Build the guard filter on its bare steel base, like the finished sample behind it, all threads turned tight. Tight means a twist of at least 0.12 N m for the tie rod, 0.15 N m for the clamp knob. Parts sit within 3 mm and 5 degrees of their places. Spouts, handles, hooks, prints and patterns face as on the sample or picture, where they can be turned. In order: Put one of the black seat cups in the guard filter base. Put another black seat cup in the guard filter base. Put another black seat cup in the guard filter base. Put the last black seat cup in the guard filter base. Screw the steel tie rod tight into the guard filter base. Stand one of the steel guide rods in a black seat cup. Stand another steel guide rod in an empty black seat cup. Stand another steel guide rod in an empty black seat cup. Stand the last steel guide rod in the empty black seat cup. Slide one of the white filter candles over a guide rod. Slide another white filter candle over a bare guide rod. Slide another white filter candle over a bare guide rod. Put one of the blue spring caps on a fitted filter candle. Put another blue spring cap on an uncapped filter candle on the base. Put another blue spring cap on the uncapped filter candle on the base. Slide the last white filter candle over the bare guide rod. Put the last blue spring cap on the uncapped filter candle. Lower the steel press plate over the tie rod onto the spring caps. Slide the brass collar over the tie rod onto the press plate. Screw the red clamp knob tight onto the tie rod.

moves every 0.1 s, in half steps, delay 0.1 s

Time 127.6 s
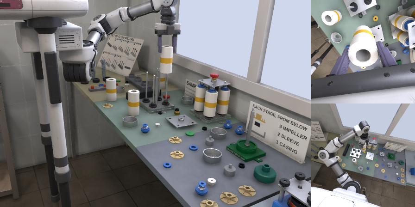C522 R513566586500600499595500532057e431540607

R485486613e473502503
R484490615
R484494615
R486500611e486490497
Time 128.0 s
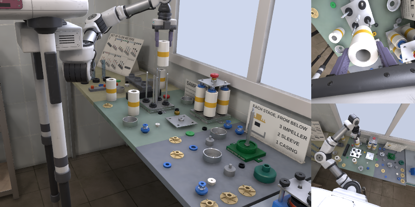C522 R510564609500600499595500532057e427542608

R488514592e487486495
R491526570
R496534541
R498532520
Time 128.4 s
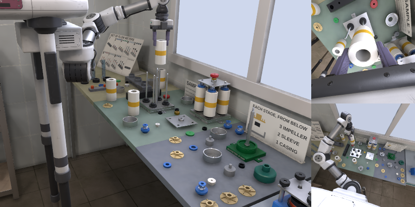C522 R508568624500600499595500532057e425542608

R500520504
R500506500
hold
hold
hold
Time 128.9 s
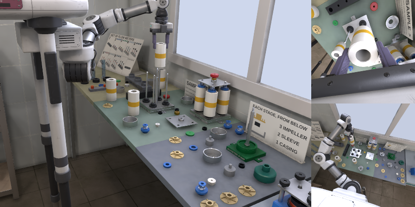C522 R508571625500600500595500532057e424543609

R500512500499500502500
R500526500
R500538500
R500542500
R500556500
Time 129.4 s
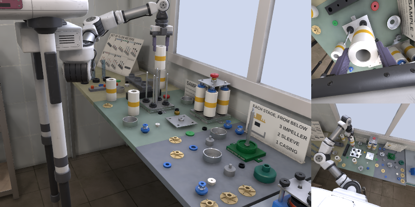C522 R508576625500600499595501532057e423546610

R500572500
R500588500
R500596500
R500596500
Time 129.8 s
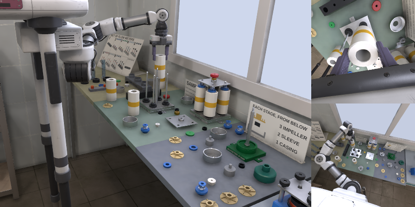C522 R508591625500600499595501532057e421554612

R500588500
R500574500
R500560500
R500546500
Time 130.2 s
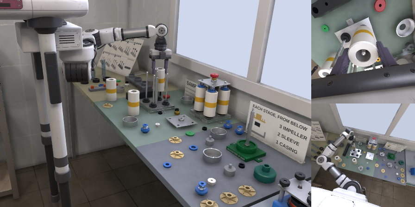C522 R508608625500600499595500532057e419562614

R500538500
R500532500
R500528500
R500516500
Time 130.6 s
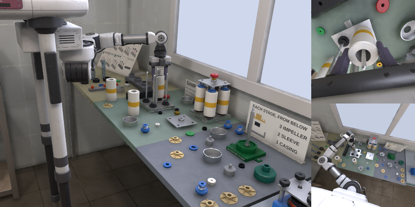C522 R508616625500600499595500532057e419565614

R500506500
hold
hold
R500502500500500500511
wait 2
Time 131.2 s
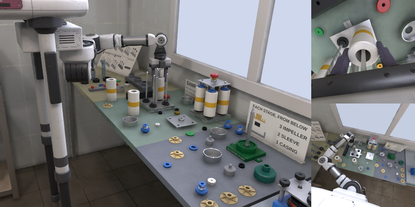C522 R508617625500600499595500532057e419566614

hold
hold
hold
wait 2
R500484500
